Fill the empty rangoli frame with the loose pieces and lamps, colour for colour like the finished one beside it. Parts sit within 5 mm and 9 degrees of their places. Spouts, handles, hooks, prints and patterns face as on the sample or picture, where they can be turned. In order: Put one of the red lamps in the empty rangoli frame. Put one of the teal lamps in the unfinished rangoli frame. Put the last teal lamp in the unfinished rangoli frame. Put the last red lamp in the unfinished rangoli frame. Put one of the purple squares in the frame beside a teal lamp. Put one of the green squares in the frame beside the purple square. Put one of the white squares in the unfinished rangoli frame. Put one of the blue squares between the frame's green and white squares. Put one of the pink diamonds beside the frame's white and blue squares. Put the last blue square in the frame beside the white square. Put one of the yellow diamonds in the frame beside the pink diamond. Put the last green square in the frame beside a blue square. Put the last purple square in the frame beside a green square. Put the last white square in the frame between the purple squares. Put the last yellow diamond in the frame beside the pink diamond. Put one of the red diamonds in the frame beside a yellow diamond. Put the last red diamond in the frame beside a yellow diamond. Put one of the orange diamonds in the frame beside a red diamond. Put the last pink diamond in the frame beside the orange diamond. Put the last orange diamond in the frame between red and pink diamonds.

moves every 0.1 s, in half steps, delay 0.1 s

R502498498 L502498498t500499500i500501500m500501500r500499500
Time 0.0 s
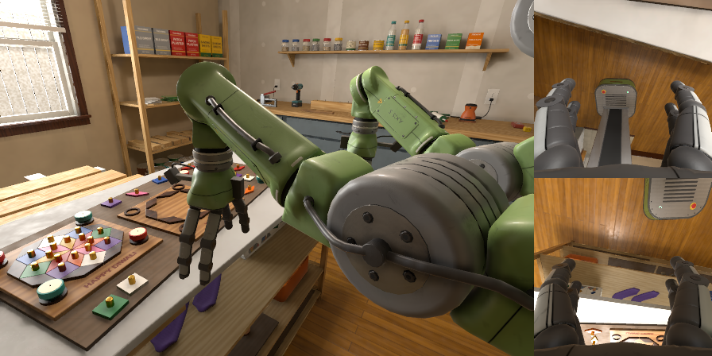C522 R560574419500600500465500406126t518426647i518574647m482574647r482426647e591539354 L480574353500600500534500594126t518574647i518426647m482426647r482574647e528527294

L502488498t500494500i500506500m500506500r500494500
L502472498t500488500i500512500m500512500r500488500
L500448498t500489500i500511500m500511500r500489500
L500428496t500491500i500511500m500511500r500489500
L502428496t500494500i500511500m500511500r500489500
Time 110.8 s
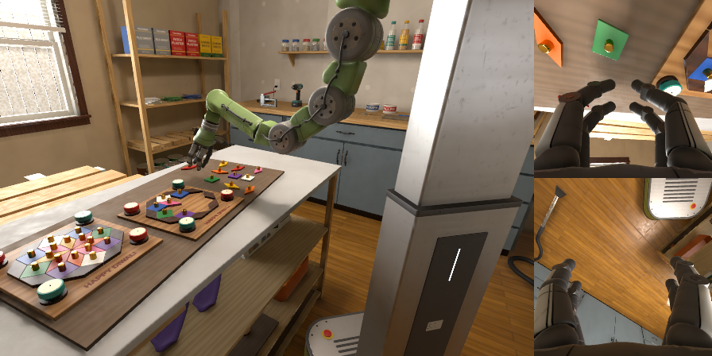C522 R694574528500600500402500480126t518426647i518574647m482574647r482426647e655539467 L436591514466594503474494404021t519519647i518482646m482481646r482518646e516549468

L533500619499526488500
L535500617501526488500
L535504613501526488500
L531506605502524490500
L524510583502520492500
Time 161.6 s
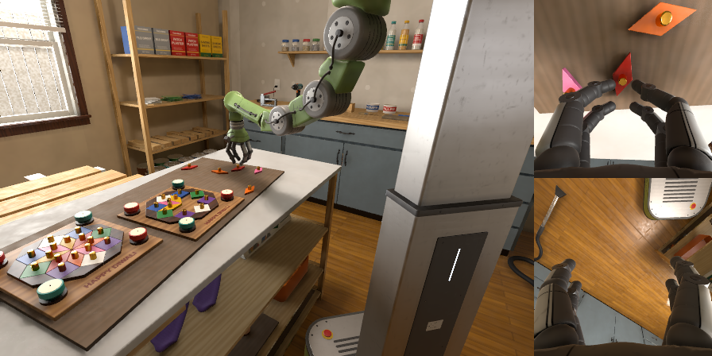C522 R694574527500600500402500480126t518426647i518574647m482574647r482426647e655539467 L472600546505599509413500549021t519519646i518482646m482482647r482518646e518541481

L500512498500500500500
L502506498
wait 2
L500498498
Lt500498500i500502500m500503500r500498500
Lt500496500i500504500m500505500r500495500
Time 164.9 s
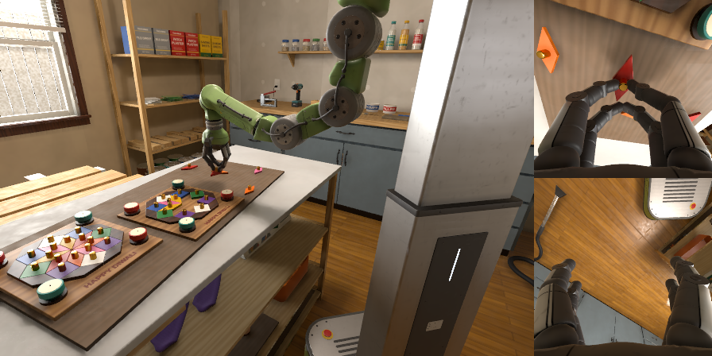C522 R694574527500600500402500480126t518426647i518574647m482574647r482426647e655539467 L453590497501599510401500514007t519512647i518488647m482495645r482506646e518546455

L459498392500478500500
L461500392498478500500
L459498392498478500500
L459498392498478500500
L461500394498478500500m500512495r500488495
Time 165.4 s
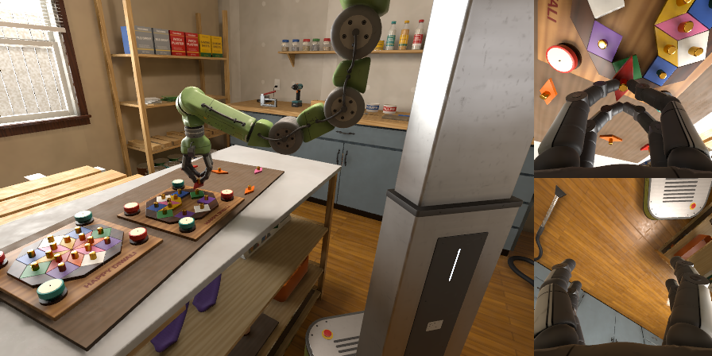C522 R694574527500600500402500480126t518426647i518574647m482574647r482426647e655539467 L441589468500599511400500494000t519507645i518494645m482495645r482506646e514546445

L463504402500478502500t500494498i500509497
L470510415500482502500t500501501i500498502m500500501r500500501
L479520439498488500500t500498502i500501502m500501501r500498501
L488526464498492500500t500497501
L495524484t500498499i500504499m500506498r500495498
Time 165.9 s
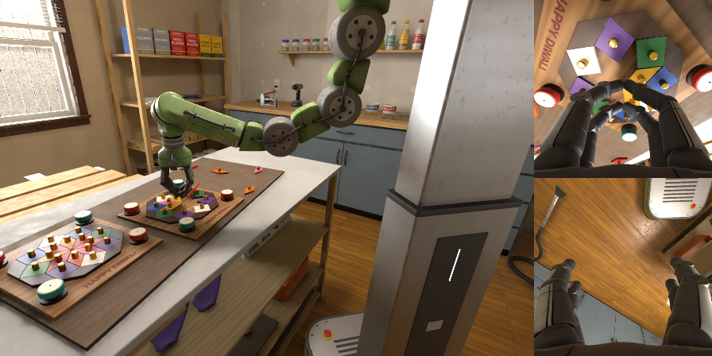C522 R694574527500600500402500480126t518426647i518574647m482574647r482426647e655539467 L433593446498599510402501478000t519507647i518493647m482493647r482507647e510546439

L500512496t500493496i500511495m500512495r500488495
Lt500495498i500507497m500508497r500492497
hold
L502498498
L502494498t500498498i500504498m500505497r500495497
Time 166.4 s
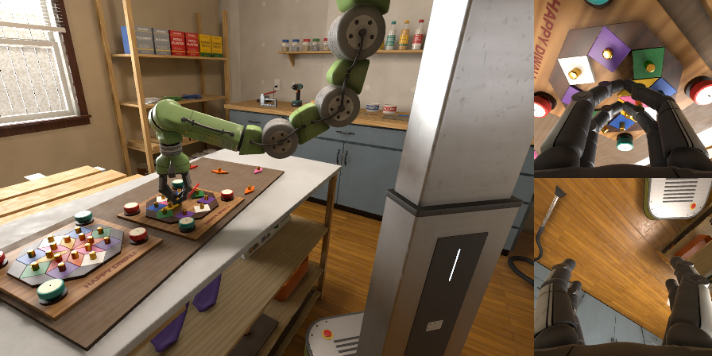C522 R694574527500600500402500480126t518426647i518574647m482574647r482426647e655539467 L433596445498599510403500477000t519506647i518494647m482494647r482506647e510546439

L502488500t500505499i500496499m500497498r500503498
L502478502500498500500t500511499i500489499m500489499r500511499
L502468504500494500500t500511500i500487500m500487500r500513500
L500464510500484498500m500490501
L499470518498474496500
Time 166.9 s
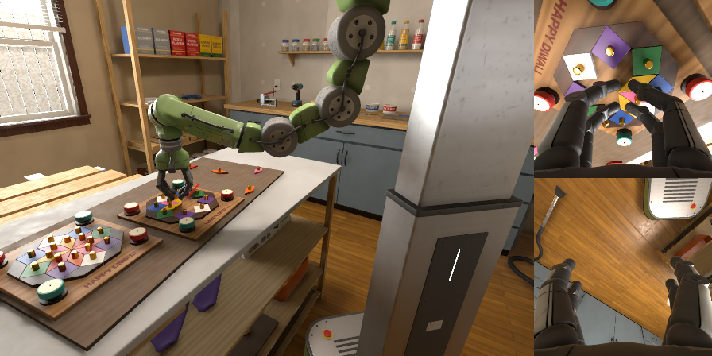C522 R694574527500600500402500480126t518426647i518574647m482574647r482426647e655539467 L433591446497599510404500474017t519517646i518484646m482484646r482516646e509544439

L497480528498462494500i500499500m500499500r500501500
L498492536498452494500
L498498538496446494500
L498498538496444496500
L498498538496444496500
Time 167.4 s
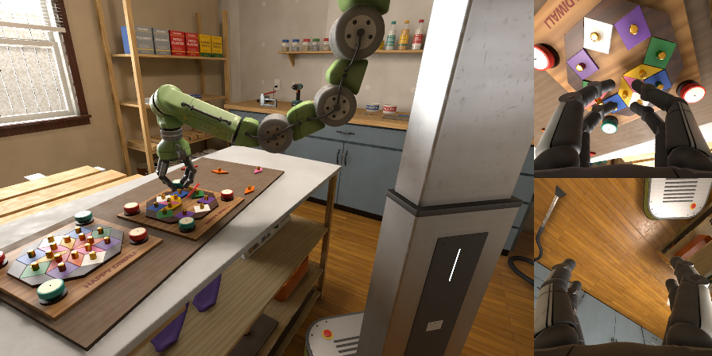C522 R694574527500600500402500480126t518426647i518574647m482574647r482426647e655539467 L432588454499600506422503437021t519519646i518482646m482482647r482519646e506544444

L500500538496444496500
L500500536496444496500
L502502534498444498500
L501502532498448498500
L503504528496454498500
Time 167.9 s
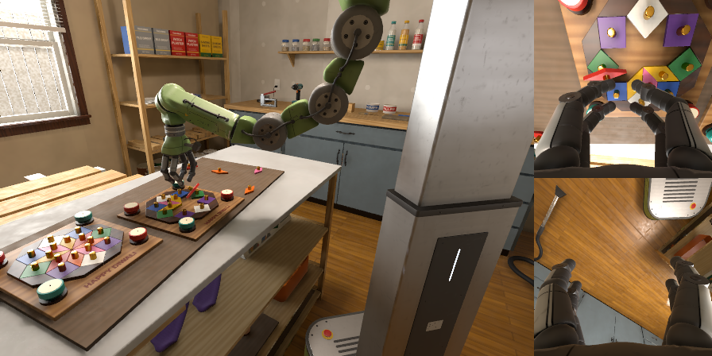C522 R694574527500600500402500480126t518426647i518574647m482574647r482426647e655539467 L431588465500600502468502405021t519519646i518482646m482482647r482519646e504544449

L503504522496466498500
L503504514498478500500
L502500506500488500500
hold
hold
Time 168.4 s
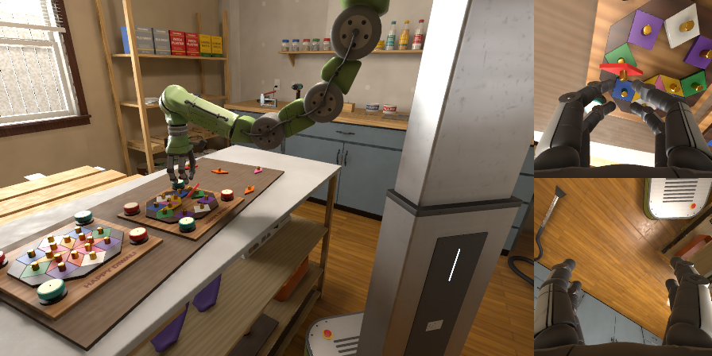C522 R694574528500600500402500480126t518426647i518574647m482574647r482426647e655539467 L431589469501600500487500401021t519519646i518482646m482482647r482519646e503544451

hold
L500500498500498494500
L500502498499494488500
L498506498499492480500
L498510496499492476500
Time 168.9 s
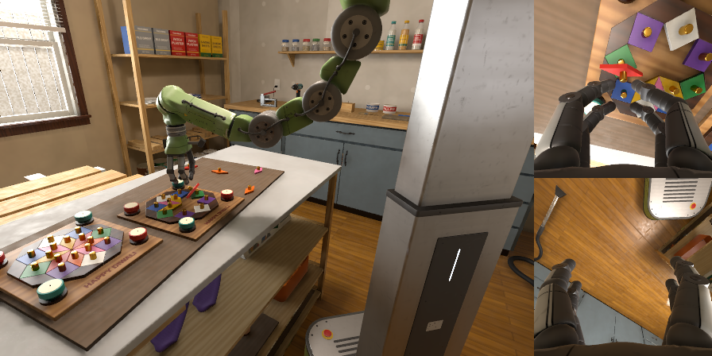C522 R694574527500600500402500480126t518426647i518574647m482574647r482426647e655539467 L431590469510600499490500400021t519519646i518482646m482482647r482519646e499540452

L498516496499494482500
L500522498500498490500
L502522498500500496500
L504520498
L504516498
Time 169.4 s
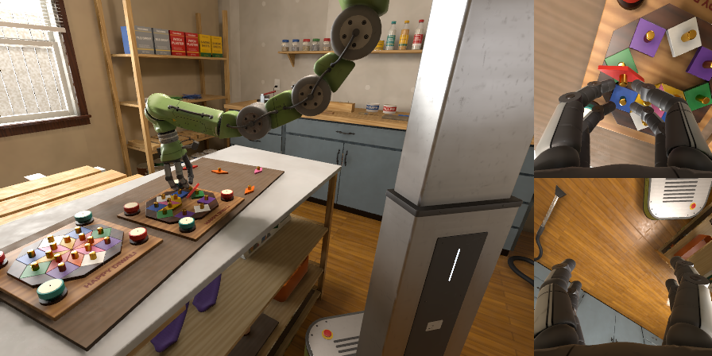C522 R694574527500600500402500480126t518426647i518574647m482574647r482426647e655539467 L431596468520598499493500400021t519519646i518482646m482482647r482519646e494537452

L502510498
hold
L502500498
hold
L502498500
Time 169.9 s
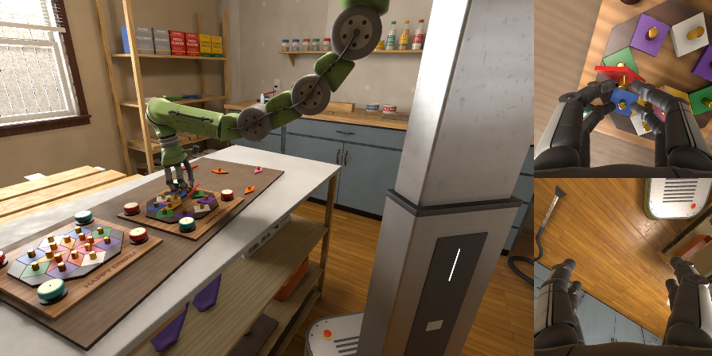C522 R694574527500600500402500480126t518426647i518574647m482574647r482426647e655539467 L431598468520598499493500400021t519519646i518482646m482482647r482519646e494538452

Lt500497501i500502501
hold
Lt500497501i500502501
Lt500496500i500503500
Lt500495500i500503501
Lt500494499i500503500
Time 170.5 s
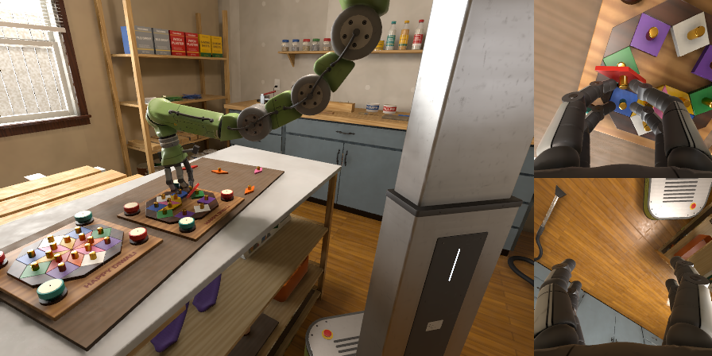C522 R694574527500600500402500480126t518426647i518574647m482574647r482426647e655539467 L431598468519598499493500400013t519514647i518484647m482482647r482519646e494538452

Lt500495499i500503500
Lt499494499i500504500
Lt499494498
Lt499493498i500504499
Lt499492497
